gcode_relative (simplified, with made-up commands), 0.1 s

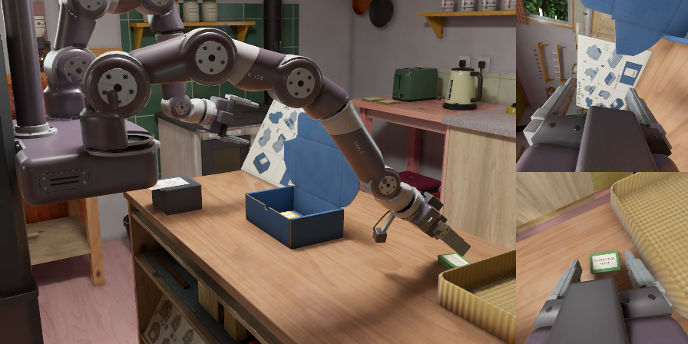R 699 -364 64, 73 -20 -65, -26 -97 0, 82. L 527 215 245, 95 5 -30, -30 0 -95, 94. Base. Camera -184 -1110 516, 47 84 -26, 87 -49 -1

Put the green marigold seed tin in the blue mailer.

T1 G91 G1 X3.1 Y-0.9 Z-7.7 A0.0 B0.0 C0.0 S83.9
